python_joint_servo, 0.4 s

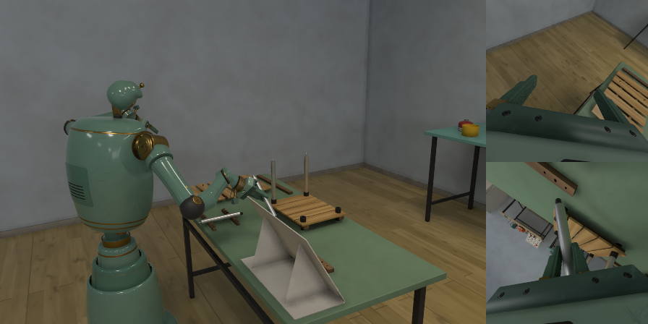R joints -8 51 7 124 26 -83 35, 463 -505 163, 67 -50 -55, 2 75 -66, 21. L joints 78 82 -57 126 -154 85 34, 533 407 364, 77 17 -61, 20 -98 -1, 110. Torso joints 285. Base. Camera -896 -1576 828, 72 63 -28, 65 -76 -4
right.servo_j([-0.139, 0.888, 0.123, 2.159, 0.455, -1.450, 0.618])
right.gripper.move(0.021)
left.servo_j([1.366, 1.434, -1.003, 2.205, -2.682, 1.477, 0.594])
left.gripper.move(0.110)
torso.move(0.285)
base.move(0.000, 0.000, 0.000)

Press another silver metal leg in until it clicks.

right.servo_j([0.108, 0.780, 0.164, 1.980, 0.548, -1.607, 0.777])
right.gripper.move(0.011)
